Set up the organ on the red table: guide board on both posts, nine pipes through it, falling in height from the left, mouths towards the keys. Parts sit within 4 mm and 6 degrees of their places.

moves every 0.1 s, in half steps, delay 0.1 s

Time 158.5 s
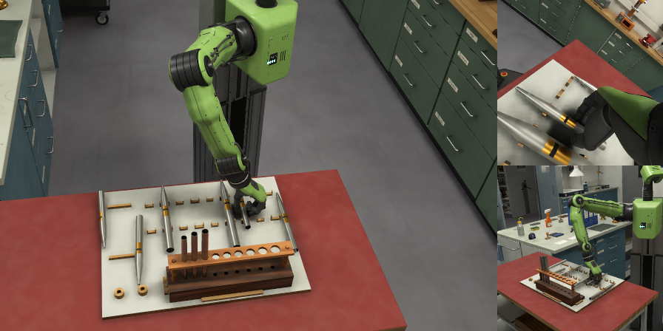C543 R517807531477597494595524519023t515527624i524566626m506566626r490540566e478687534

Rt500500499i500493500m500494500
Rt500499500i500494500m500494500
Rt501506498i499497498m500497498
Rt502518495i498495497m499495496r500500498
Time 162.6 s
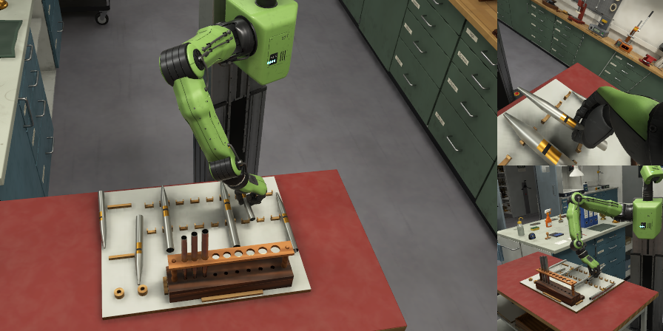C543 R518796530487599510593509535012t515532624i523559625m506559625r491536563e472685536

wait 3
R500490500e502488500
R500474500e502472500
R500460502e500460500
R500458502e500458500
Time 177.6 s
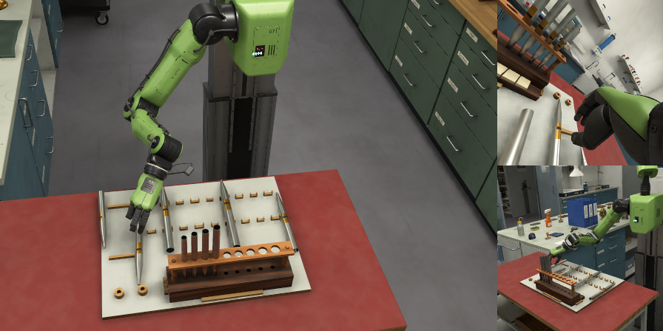C543 R445790497470593477482471406020t514529624i524564625m506564625r491540566e433769597

R461502518499534488500
R463502518499534488500
R464502520499536488500
R464504522499536488500
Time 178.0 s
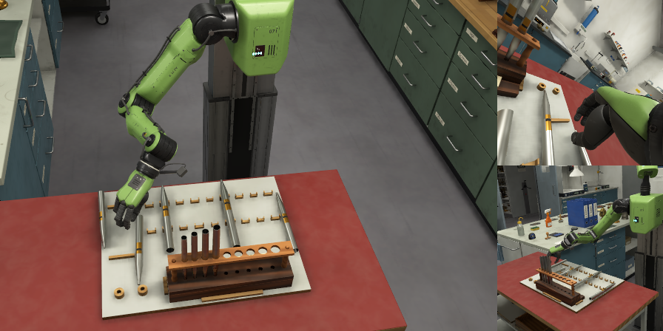C543 R436790502477596484453474415020t514529624i524564625m506564625r491540566e429766597

R465506524499536490500
R463508524500536492500
R463510526498536492500
R462512528499538494500
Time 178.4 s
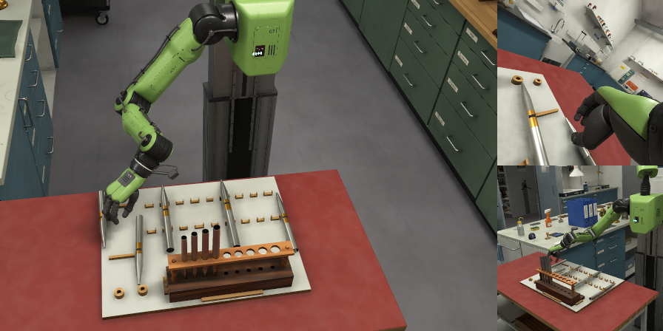C543 R429792507481597489431478431020t514529624i524564625m506564625r491540566e427765597

R462512530499538494500
R465514532499536496500
R465516534500536498500
R467516533500534498500
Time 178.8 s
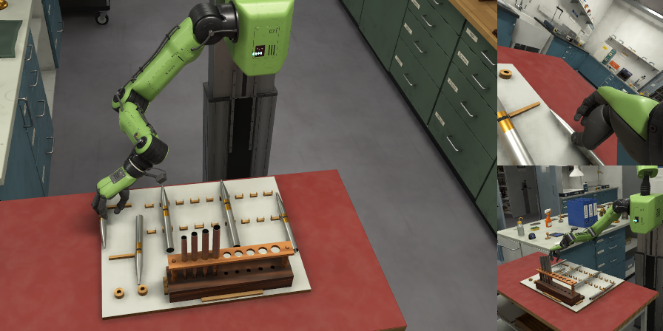C543 R421795513482598492414481453020t514529624i524564625m506564625r491540566e425763598

R473516530500530500500
R477518524500522500500
R484516519500516500500
R490512511
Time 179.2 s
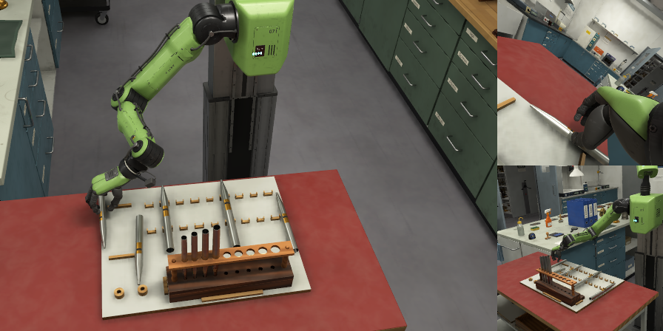C543 R415799519482598495406482473020t514529624i524564625m506564625r491540566e424763599

R497506505502504500500
hold
R500498500500500500500
hold
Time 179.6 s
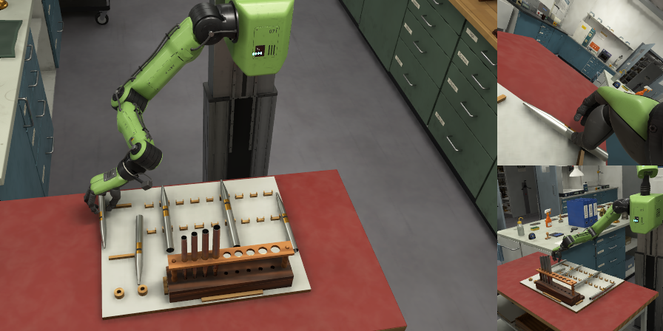C543 R414800521482598497404482477020t514529624i524564625m506564625r491540566e425763599

hold
hold
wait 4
R501500496t501498500i500502500m501503500
R500500494t501497500i500503500
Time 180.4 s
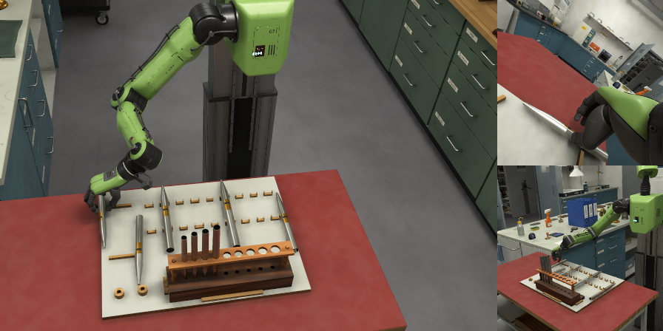C543 R414800521482598497404482477020t515529624i524564625m506564625r491540566e424763600

Ri500503500m500503500
R500500498500502500500
hold
hold
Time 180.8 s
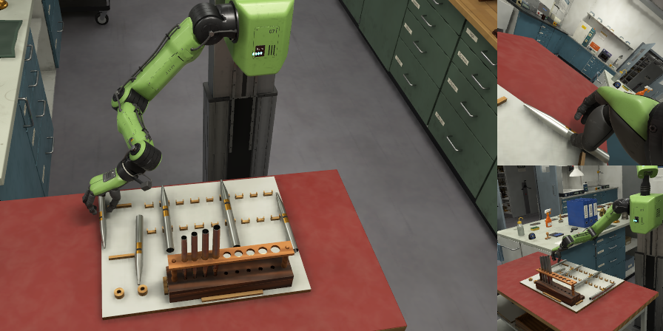C543 R414800520483598497404482477026t515526624i524568625m506568625r491540566e425763599

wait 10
R500512500500500498500
R500524500
R498530500499498496500
R498530500
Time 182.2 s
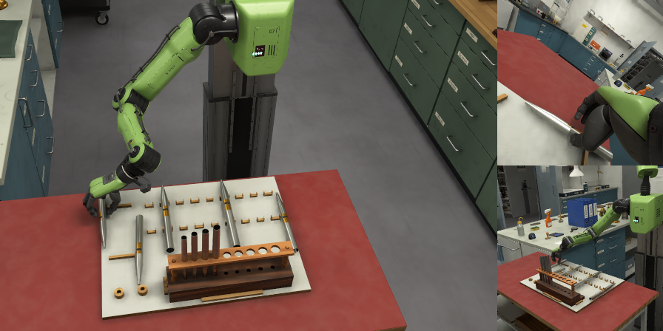C543 R414803520484599497404483478026t515526624i524568625m506568625r491540566e425764599

R500524500
R500514500500500498500
R500506500
hold
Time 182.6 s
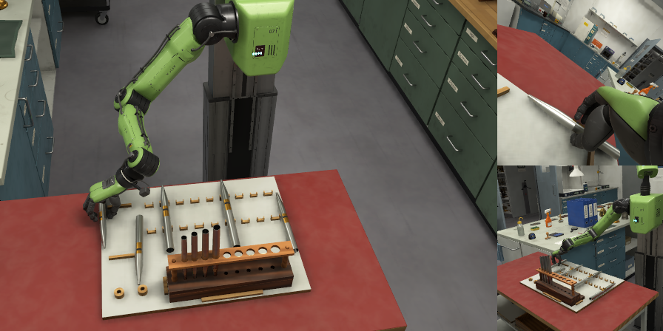C543 R414808520486599496404485477026t515526624i524568625m506568625r491540566e426765600

hold
Rt500499501
R500502500t500503501i500496500m500496500
Rt500504500m500495500
Rt500505500i500496500m500495500
Rt500505500i500495500m500498500
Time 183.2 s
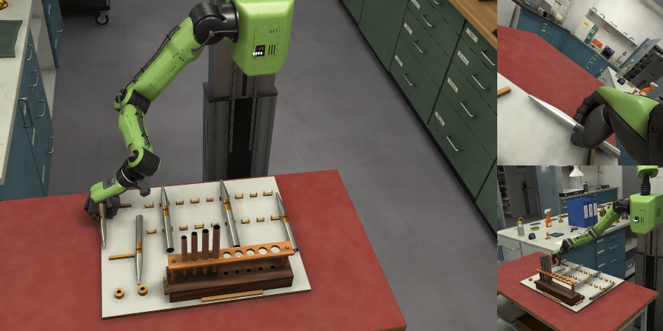C543 R414808520486599496404486477021t515528625i524565625m506565625r491540566e427765600

Ri500495500m500501500
Rt501506500i500495500
Rt501506498i499498499m500498499
Rt502516495i499494498m500493498r499500498
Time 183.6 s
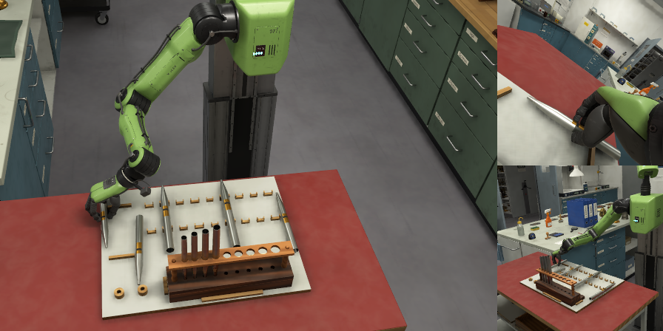C543 R414807520486599496404486477017t514530625i524561626m506564625r491540566e427765600

Rt503524491i498490496m500489496r500500497
Rt503526490i498487495m500489495r500500497
R496502501r500500497
Rr500500497
